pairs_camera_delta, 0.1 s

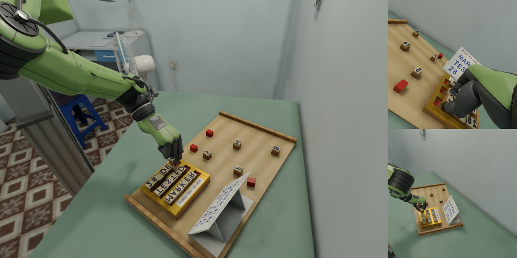R -63 82 634, 10 85 52, 77 26 -58, 7, tips 16 32 124, 16 64 125, 6 45 63, -10 44 56. Base. Camera 1361, -8 -76 -64

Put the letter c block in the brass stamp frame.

position x=+1 y=+6 z=+5 rotation rx=+0.2 ry=-0.2 rz=+0.5 grip=-7 thumb thumb_x=+2 thumb_y=+15 thumb_z=-5 index index_x=+2 index_y=-15 index_z=-5 middle middle_x=+0 middle_y=+0 middle_z=+0 ring ring_x=+0 ring_y=+0 ring_z=+0
